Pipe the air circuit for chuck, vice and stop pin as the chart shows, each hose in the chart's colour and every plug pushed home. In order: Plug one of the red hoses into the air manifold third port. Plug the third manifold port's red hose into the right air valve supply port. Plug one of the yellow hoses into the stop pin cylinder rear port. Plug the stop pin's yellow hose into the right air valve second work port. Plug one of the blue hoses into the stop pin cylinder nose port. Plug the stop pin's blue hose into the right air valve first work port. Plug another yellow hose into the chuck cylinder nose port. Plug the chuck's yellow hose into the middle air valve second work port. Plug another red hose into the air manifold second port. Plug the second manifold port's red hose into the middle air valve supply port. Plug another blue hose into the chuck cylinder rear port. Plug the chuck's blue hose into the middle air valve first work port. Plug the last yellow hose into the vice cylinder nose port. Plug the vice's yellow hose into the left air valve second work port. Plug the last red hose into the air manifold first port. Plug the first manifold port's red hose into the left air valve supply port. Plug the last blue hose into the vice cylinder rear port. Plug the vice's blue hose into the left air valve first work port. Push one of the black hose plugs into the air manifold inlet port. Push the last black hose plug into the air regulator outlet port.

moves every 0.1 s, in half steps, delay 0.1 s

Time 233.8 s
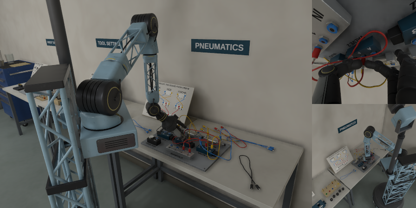C521 R531683570564576507489499599005t500483658i530595676m500511660r470594676e484514563

R500498500
hold
Rt500513492i500498501m500479487r500499500
Rt500512493m500482489
Rt500509496i500497501m500487493r500498501
Rt500510494i500499500m500485491r500499500
R500502500t500512493i500501500m500481488r500501500
R500508500t500514491i500502499m500479486
Rt500512493i500504498m500481488r500505498
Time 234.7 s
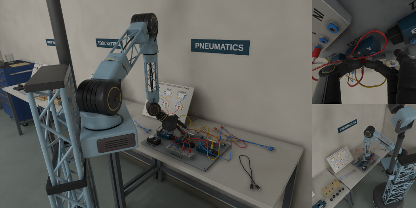C521 R531683570564576507489499599005t500484659i530594677m500511661r470594677e484514563

R500506498t500505496i500515492m500491494r500515492
Rt500497499i500522488m500504498r500522487
Rt500495499i500519489m500508499r500522486
R496496498t500494500i500516489m500509500r500516489
R490480498i500510492r500511491
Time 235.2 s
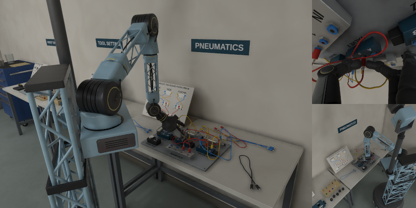C521 R531683570564577507489499599014t500480658i530616664m500517660r470618662e484514563

R482460494t500498500i500508493m500503500
R478444490
R478428480i500502498m500499500
R482418464i500504496r500503497e478420450
R488432462r500503497e486434454
